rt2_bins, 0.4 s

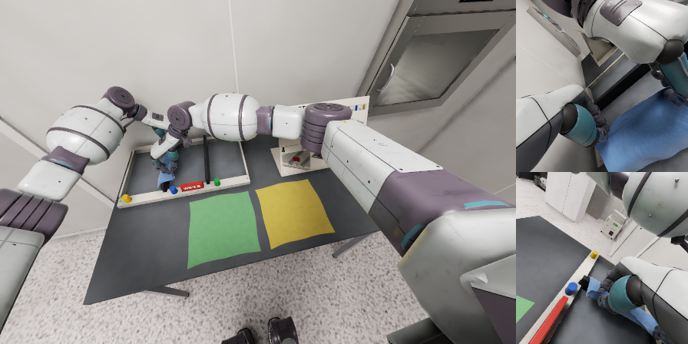R 722 203 87, 0 0 -100, 3 100 0, 0, tips 22 63 151, 30 81 154, 6 83 153. L 889 201 93, 17 -1 -98, 4 100 0, 0, tips 20 -49 154, 30 -60 154, 5 -61 155. Base. Head -15 52. Camera 186 -19 642, 60 -16 -78, -26 -97 0

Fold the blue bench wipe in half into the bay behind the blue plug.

0 127 94 103 128 128 128 255 128 128 128 128 128 128 128 128 128 127 94 104 128 127 128 255 128 128 128 128 128 128 128 128 128 128 128 128 128 128
